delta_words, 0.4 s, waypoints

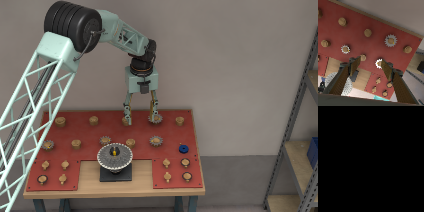R -44 1202 1321, -1 100 -3, 96 2 27, 86. Base. Camera 1343, 2 65 76, 100 -3 0

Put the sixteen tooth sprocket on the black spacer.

R right 59 down 60 away 112 tipaway 2 ccw 1 tipright 1
